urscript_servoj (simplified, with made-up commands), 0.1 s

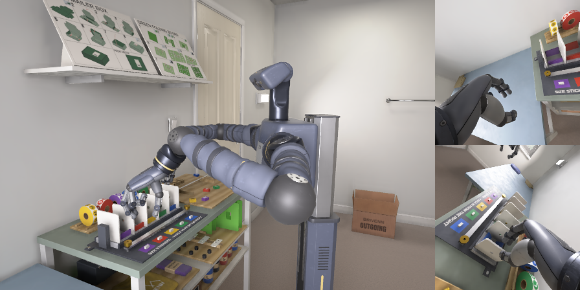R joints 87 62 -85 116 94 -54 -13, 485 -163 138, 7 1 -100, 43 90 4, 19, tips 15 30 125, 24 64 126, 7 64 126, -10 40 65, -21 39 59. L joints 70 78 -54 125 69 -79 45, 478 330 193, 0 0 -100, -100 0 0, 38, tips 15 -20 124, 24 -73 125, 6 -73 125, -10 -40 66, -22 -39 59. Torso joints 681. Base. Camera 300 1069 492, -2 -99 -16, -100 2 0
right: servoj([1.5146, 1.0762, -1.4749, 2.0299, 1.6467, -0.9437, -0.2202])
right: rq_move(205)
right: set_thumb([0.015, 0.030, 0.125])
right: set_index([0.024, 0.064, 0.126])
right: set_middle([0.007, 0.064, 0.126])
right: set_ring([-0.010, 0.040, 0.065])
right: set_little([-0.021, 0.039, 0.059])
left: servoj([1.2177, 1.3697, -0.9471, 2.1810, 1.2125, -1.3759, 0.7846])
left: rq_move(154)
left: set_thumb([0.015, -0.020, 0.124])
left: set_index([0.024, -0.073, 0.125])
left: set_middle([0.006, -0.073, 0.125])
left: set_ring([-0.010, -0.040, 0.066])
left: set_little([-0.022, -0.039, 0.059])
set_torso([0.681])
set_base([0.000, 0.000, 0.0000])

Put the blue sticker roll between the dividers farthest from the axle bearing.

right: set_ring([-0.010, 0.040, 0.066])
left: rq_move(153)
left: set_thumb([0.015, -0.019, 0.124])
left: set_index([0.024, -0.073, 0.126])
left: set_little([-0.021, -0.039, 0.058])
set_base([0.000, 0.000, -0.0006])
